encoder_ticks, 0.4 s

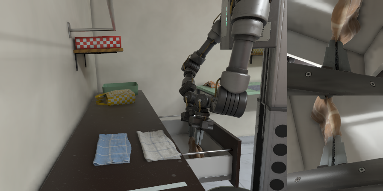R joints 40 17 -107 90 -23 -28 20, 283 20 716, -1 50 -86, 90 37 21, 2. L joints 11 16 -91 96 57 -94 -35, 247 109 718, 14 20 -97, -91 -37 -21, 3. Torso joints 863. Base. Camera 254 1085 1162, 26 -94 -20, -97 -26 -4
2505,2243,829,3070,1790,1726,2270,2,2177,2226,1017,3140,2697,981,1649,3,863,0,0,2048

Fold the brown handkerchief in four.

2499,2213,831,2983,1795,1781,2253,3,2109,2203,1156,3080,2647,1055,1574,3,863,0,0,2048
